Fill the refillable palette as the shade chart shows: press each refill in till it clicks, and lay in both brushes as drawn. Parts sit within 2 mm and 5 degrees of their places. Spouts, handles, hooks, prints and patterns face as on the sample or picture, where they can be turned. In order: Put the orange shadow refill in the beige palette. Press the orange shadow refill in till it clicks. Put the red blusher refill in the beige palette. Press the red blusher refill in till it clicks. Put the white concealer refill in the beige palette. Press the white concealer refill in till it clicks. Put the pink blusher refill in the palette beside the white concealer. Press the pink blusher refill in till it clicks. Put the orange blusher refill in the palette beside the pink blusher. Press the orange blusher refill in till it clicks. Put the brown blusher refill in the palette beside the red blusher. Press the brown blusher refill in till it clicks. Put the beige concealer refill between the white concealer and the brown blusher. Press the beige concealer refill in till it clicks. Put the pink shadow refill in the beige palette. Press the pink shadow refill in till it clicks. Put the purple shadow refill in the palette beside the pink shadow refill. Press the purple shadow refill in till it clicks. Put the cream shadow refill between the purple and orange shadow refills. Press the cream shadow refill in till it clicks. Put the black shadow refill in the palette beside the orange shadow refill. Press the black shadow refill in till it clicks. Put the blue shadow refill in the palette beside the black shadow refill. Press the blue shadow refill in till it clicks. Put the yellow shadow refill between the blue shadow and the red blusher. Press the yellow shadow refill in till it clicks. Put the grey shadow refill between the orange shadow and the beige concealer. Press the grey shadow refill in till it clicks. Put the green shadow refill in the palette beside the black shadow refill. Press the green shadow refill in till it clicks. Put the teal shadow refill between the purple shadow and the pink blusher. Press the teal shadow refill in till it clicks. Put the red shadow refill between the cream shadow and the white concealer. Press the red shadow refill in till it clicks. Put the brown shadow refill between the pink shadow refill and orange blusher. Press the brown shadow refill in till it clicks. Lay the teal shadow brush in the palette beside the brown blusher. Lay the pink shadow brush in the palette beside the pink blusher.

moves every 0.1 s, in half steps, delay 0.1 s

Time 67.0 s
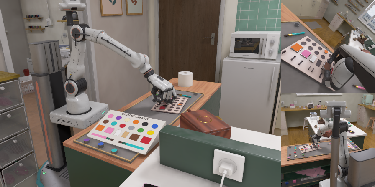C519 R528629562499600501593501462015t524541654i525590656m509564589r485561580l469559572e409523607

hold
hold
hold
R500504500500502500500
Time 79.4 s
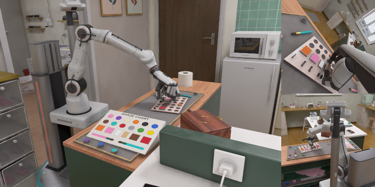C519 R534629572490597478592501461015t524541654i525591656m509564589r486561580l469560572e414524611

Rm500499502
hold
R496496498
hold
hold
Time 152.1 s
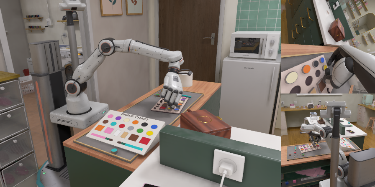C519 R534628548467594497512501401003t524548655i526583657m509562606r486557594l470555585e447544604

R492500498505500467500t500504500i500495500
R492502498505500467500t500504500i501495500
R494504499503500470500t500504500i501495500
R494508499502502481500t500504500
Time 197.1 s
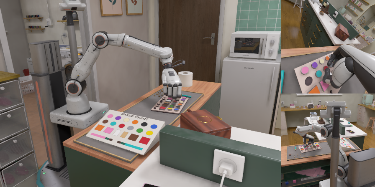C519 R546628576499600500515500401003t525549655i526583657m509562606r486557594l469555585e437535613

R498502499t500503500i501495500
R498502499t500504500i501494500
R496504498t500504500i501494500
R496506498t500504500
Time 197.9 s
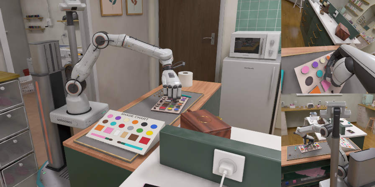C519 R546630576499600500515500401000t525556655i527574657m509562606r486557594l469555585e438536613

R498522499t501505497i501494498m500499495r500501496l501500496
R497526501t501507497i501493497r500500496
R497526501m500500495r500500496l501501496
R496526503m500500495r500500496l501501496
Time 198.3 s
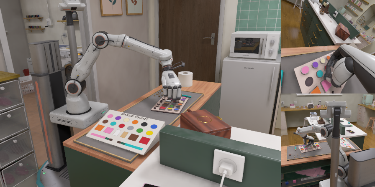C519 R546631575500600500515500401000t524556653i527573654m509561601r486557590l470556581e438536613

Ri501494499r500500496
Rm500500496r500501496l500501497
R496524503m500500496r500501496l500501497
R496518503
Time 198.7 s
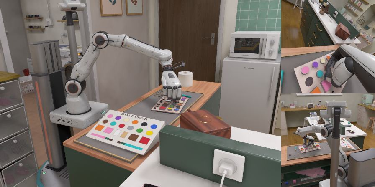C519 R546631575500600500515500401000t524556653i527572654m509562596r486558585l470557577e438536613

R496508503m500500497r500501497l500501498
R496496503t501501499i500501500m500500501r500500501l501500501
R496486505t500491501i498512501m499500507r499500505l500499502
R498482513t500484503i497519501m499500506r500499506l501498508
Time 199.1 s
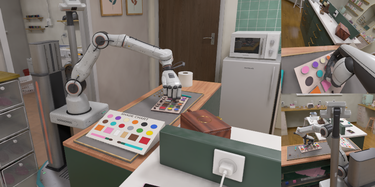C519 R546630576499600500515500401000t524555653i527576655m509561596r486558585l470557576e437536613

R501482527t500485502m500500504
R500490551i499510501m500500503r500500503l500499506
R501496573m500500503r500500503
R501498587500502500500i500501500m500500506
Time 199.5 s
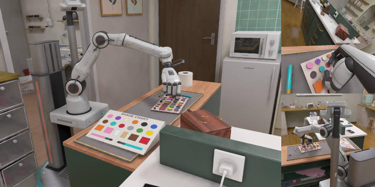C519 R547628584499600500515500401015t524540655i525592657m509561601r486557590l470556584e437535615

R503500592r500500503
R504498590
R503498592l501500500
R503498592
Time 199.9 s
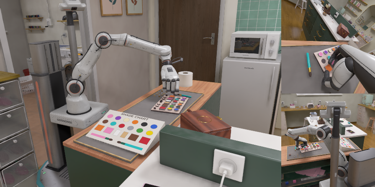C519 R548628604499600499514499401016t524540655i524593657m509561606r486557593l469556584e439537622

R501500591
R501498591
R502498589
R503500588
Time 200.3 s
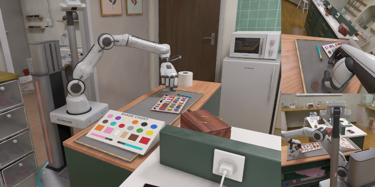C519 R549628625499600499514499401016t524540655i524593657m509561606r486557593l470556585e441540630

R503502579
R501502558
R499502535
R499500517
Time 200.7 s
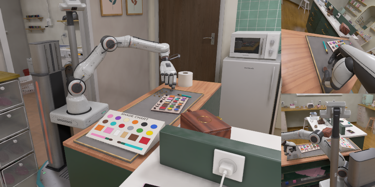C519 R550628640499600499514499401016t524540655i524593657m509561606r486557593l470556584e445544637

hold
hold
hold
R498506495
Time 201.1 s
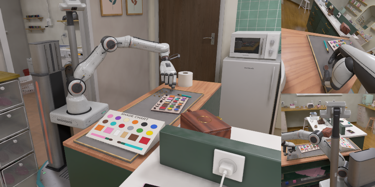C519 R550629641499600500514500401016t524540655i524593657m509561606r486557593l470556585e445545638

R499516493
R497522492500502500500
R497520492
R498516495
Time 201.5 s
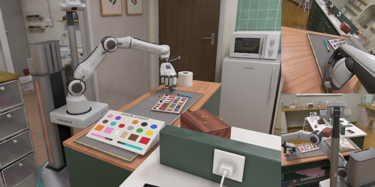C519 R550633640499600500513500401016t524540655i524593657m509561606r486557593l470556585e446545637

R498510499t500503499i500497500
R498504499t500505499i500495500
R498502499
Rt500503500i501495500
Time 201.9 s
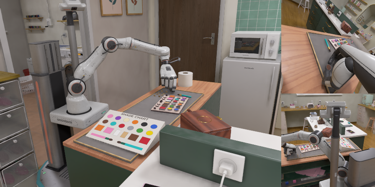C519 R550635639499600500513500401011t524543654i525590657m509561606r486557593l470556585e446546637

Ri501495500
Rt500498500i500498500
R497500501t500500499i500498499m500500499
R496496503t500503498i500496498m500500496r500500496l500500497
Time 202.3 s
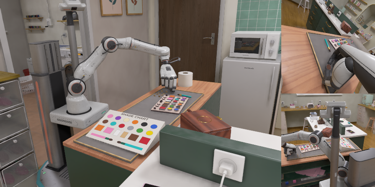C519 R550635639499600500513500401010t524543654i525588657m509561606r486557593l470556585e446546637

R496488498t501507497i501494497m500499495l501500496
R501478485t501506498m500500495r500500496
R502472468t501507498i501493498m500500495r499500496l501501496
R504470440m500500495r499500496
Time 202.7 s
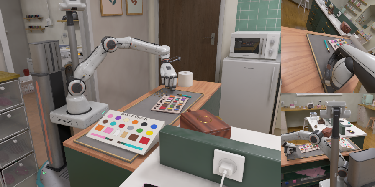C519 R550632638499600500513500401008t525545653i525587656m509561600r486557589l470556581e446545637

R507472415m500500496r500501496l501501497
R509482400m500500496r500501496l500501497
R508490398501498498500m500500496r500501496l500501497
R508494393m500500496r500501496l500501497
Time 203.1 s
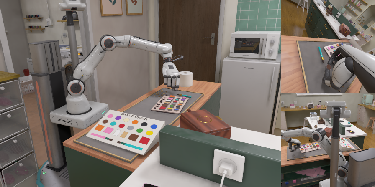C519 R552628619499600500514501401008t525545654i525586656m509561594r486558584l470557576e444542630

R509496396
R509502411498500499500m500502498r499502498l500501498
R506506430
R503506457
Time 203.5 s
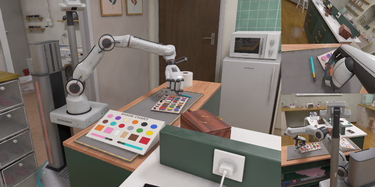C519 R555628598499600501515501401008t525545654i525586656m509562591r486559580l469559573e444541622

R500504482m500501499r500502499l500501499
hold
hold
hold
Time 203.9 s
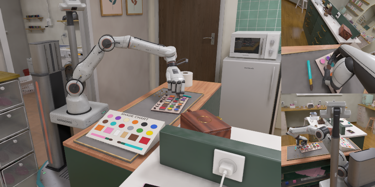C519 R555629595499600500514501401009t525545654i525586656m509564590r486561579l468560572e445541620

hold
R496502498
R496508498
R498510499
R498510499t500505499i501495498
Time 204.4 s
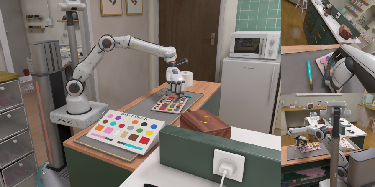C519 R555630594499600500515500401009t525545654i525586656m509564589r486561579l468560572e445541620

R497506501t500502499i500498499
R497504501t500499500i500501500
R498500499t500499500i500501500
Rt500498500i500502500
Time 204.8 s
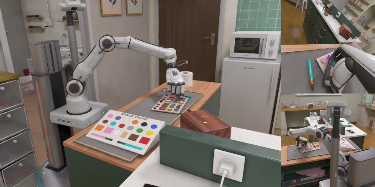C519 R555632595499600500514500401010t524544654i525587657m509564589r486561579l468560572e445542620

Rt500498500i500503500
R498498499t500497500i499504500
R498486499
R498476499t500505500i500498500m500498516r500496514l502496512
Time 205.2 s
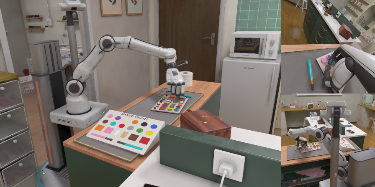C519 R555632595499600500514500401014t524541654i525589656m509564589r486561579l468560572e445542620

R496476498t500507500i501495500
R496484498l501497510
R496492498t500503500i501495500
R495496497i500495500r500500501
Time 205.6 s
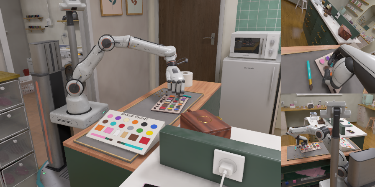C519 R555628594499600500514500401006t524547654i525587656m509561605r486557593l470556584e444541620

Rt500501500i500495500
Rt500503500i500495500
R497500501t500504500i501495500
R497502501t500504500i501495500
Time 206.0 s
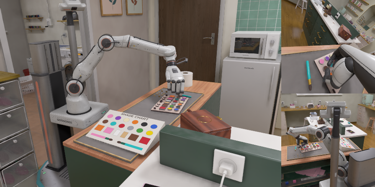C519 R554628594499600500514500401001t524549654i526581657m509562605r486557594l470555585e444540619

R498504499t500504500i501495500
R498506499t500504500i500496500
R498508499t500504500
R498512499t500504500
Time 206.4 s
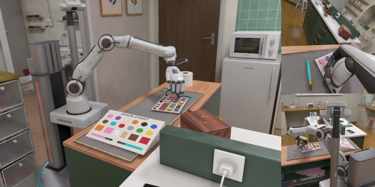C519 R554629594499600500514500401000t525554654i527575657m509562605r486557594l470555585e444541620

R498514499t500504500
R496516500t500499500
R497522501t500502498i500497499m499500499r500500499l500500499
R497528501t501505498i501495498m500500496r500500496l501500496
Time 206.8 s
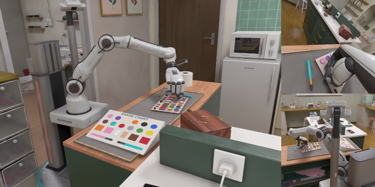C519 R555631594500600500514500401000t524556654i527574656m509562605r486557594l470555585e444541620

Rt501507498i501493498m500499495
R496526500m500500495r500500496l501501496
Ri501494499m500500495r500500496l501501496
Rm500500496r500500496
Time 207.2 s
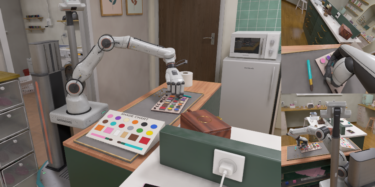C519 R555631594501600500514500401000t524557653i527573654m509561600r486557589l470556580e444541619

R496524503m500500496r500501496l501501497
R496518503m500500496r500501496l500501497
R496508503
R496498503501498503500t501502500i500499500m500500501r500500501l501499501
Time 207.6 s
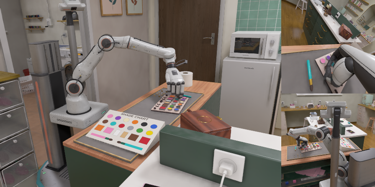C519 R555631594501600500514500401000t524557653i527573655m509562595r486558585l470557576e444541620

R496486503501496503500t500495501i499508501m500498505r499500505l500499502
R498482504499488502500t500490502i498513501m499500510r499499505l500499508
R501482503500480500500t500490502i498512501
R502490505500472500500t500494500r500500503l500499505
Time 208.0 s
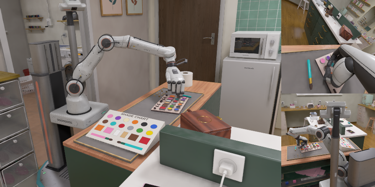C519 R555629595499600500519500402000t525553654i526580656m509560599r486557588l470556579e443540620

R506494507501468498500m500501503r500500503l500500502
R506498507501466498500r500500503l501500502
R506496507501464498500r500500503l501500501
R506496507501464498500
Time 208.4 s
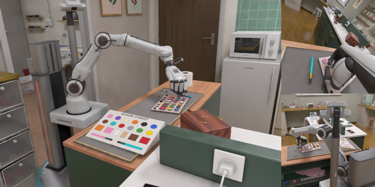C519 R556628596499600500541501409007t524547654i525587657m509562605r486557591l469556584e439536619

R506496507501466498500
R506498507501466498500
R506498507501464498500
R506496507501464498500
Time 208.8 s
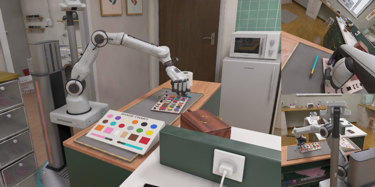C519 R558628598499600500564501423007t524546654i525587657m509562605r486557593l470556585e434534617

R506496507501466498500
R506496507501466498500
R506498507501464498500
R506496507503464499500
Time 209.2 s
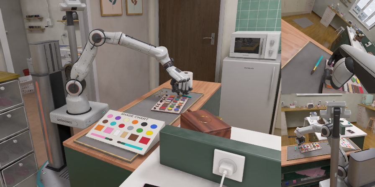C519 R560628600498600500582501443007t524546654i525587657m509562605r486557593l470556585e431532615

R505496504503464499500
R506498507501464498500
R506498507501466498500
R506498507503466499500
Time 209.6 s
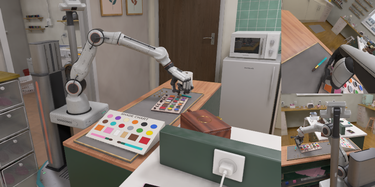C519 R562628602499600499595501468007t524546654i525587657m509562605r486557593l470556585e431531613

R504498506503464499500
R504498506503464499500
R506496507503464499500
R506496507503466499500
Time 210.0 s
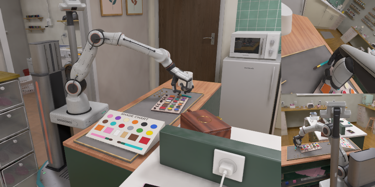C519 R563628604499600499600501495007t524546654i525587657m509562605r486557593l470556585e432532611

R506498507503466499500
R506498507503464499500
R506498507503464499500
R506500507503466499500
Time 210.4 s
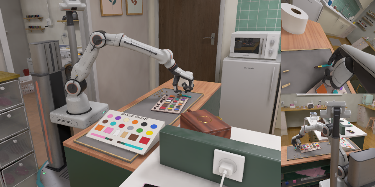C519 R565628605499600499598501521007t524546654i525587657m509562605r486557593l470556585e435535608

R506500507503470499500
R505500504502478501500
R501500503502486501500
hold
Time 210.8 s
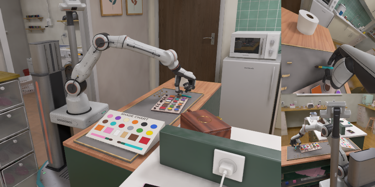C519 R567628607500600500591501542007t524546654i525587657m509562605r486557593l470556585e440538606

hold
hold
hold
hold
R500508500500498500500
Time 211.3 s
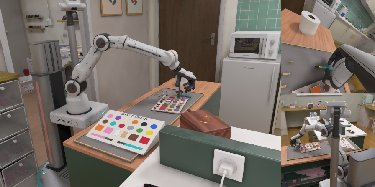C519 R567629607499600500589500545007t524546654i525587657m509562605r486557593l470556585e441539606

R503518504
R505522504
R504518502
R500514500
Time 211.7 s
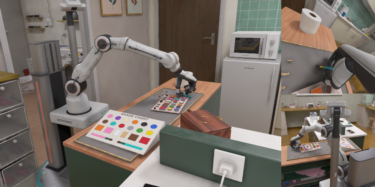C519 R568633608499600500589501546007t524547654i525587657m509562605r486557593l470556585e443540606

R498510499t500503500i500497500
R498506499t500505500i501495500
Ri501495500
Rt500504500i501494500
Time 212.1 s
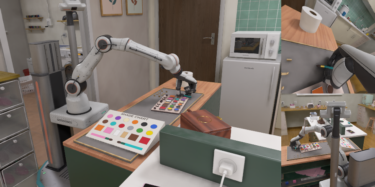C519 R568635608499600500589501546003t525548655i526584657m509562605r486557593l470556585e443541606

Rt500504500i500495500
Ri500494500
Rt500504499i501494499
Rt500501498i500498498m500500499
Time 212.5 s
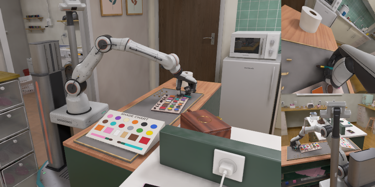C519 R568635608499600500589501545000t525550656i526579658m509562605r486557593l470556585e443541606

Rt500503497i500496497m500500496r500501497l500500497
Rt500504498i500496497m500499495r500500496l501500496
Ri501495498m500500495r500500496l501501496
R497494501m500500495r500500496l501501496
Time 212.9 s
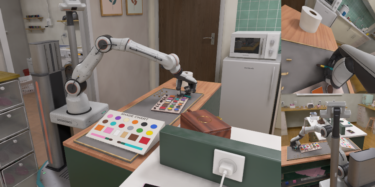C519 R568635608499600500589501546000t525551654i526578657m509561601r486557590l470556582e444541606

R496486500t500504499m500500496r500500496l501501496
R495476497t500505499m500500496r500501496
R491466491500504500500t500505498m500500496r500501496l500501497
R476464480500512500500
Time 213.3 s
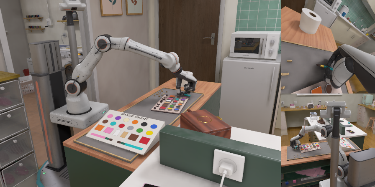C519 R568632607499600500589501545000t525552655i526578657m509562596r486557585l470557577e443540606

R461464466501520498500i501495497m500500496r500501496l500501497
R445470452500528500500
R436480443500534500500m500501497r499501497l500501497
R431490441500536500500
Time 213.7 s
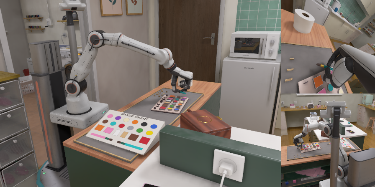C519 R559625599500600501596500529000t525552654i526578657m509562591r486558581l469558574e433533606

R427496439499536502500m500502498r499502499
R428498437499538502500
R430498438499538502500
R430498438498536504500r500502499
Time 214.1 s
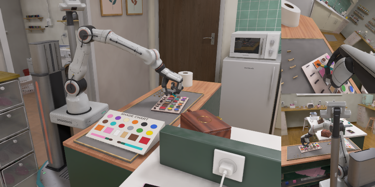C519 R543624586501600502600499501000t525552654i526578657m509564589r486560580l469559572e418526607

R430498438496536503500
R430498438496536503500
R431498439498536504500
R441500448499530502500
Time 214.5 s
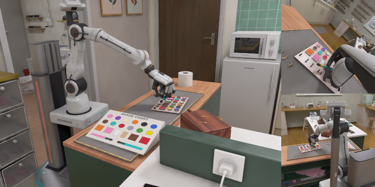C519 R528624573500600501596500473000t525552654i526578657m509564589r486561579l469559572e405522609

R453502458496524503500
R472506476496514503500
R488512488498506504500
R495512496499502502500
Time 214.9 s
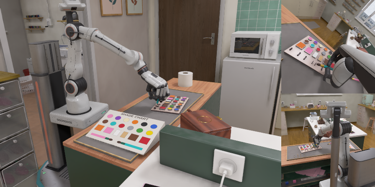C519 R520626565500600501591501459000t525552654i526578657m509564589r486561579l469559572e399521611

R498508499
R498504499
hold
hold
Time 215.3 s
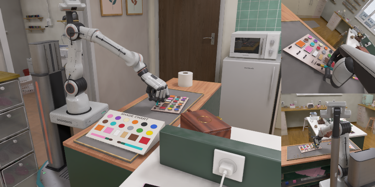C519 R520627565500600501591501459000t525552654i526578657m509564589r486561579l469559572e400521610

hold
hold
hold
R499500502
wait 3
R498498499500506500500
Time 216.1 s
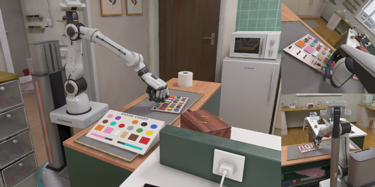C519 R520627565500600501591501459000t525552654i526578657m509564589r486561579l469559572e400521610

R497498501500510500500
R497502501500516500500
R496506500498520499500
R497508501497518501500
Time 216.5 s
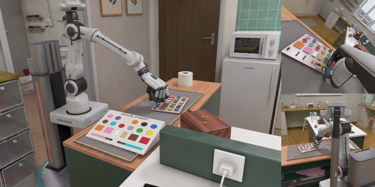C519 R520628565500600501588501452000t525552654i526578657m509564589r486561579l469559572e400521611

R497508501499514502500
R498510499500508500500
R498508499500504500500t500503499i501496498
R498506499t500501500i500499499
